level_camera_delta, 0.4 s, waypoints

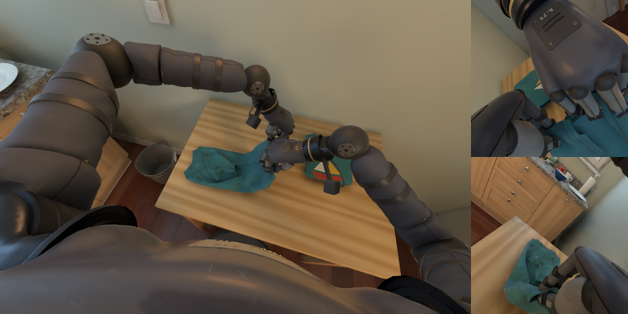R 104 486 231, -17 99 4, -95 -17 25, 0, tips 15 38 124, 21 51 126, 6 51 126, -13 47 121, -28 49 109. L 127 485 336, -9 100 3, -97 -10 22, 0, tips 16 -37 125, 22 -53 126, 4 -52 127, -12 -47 122, -28 -49 110. Camera 1433, 0 87 49, 100 0 0

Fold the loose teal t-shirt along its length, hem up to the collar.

R450470510500500499501t505540476i497475487m499487493r500501500l500501500 L450470510500500500500t505456475i495527486m501515492r500499500l500499500
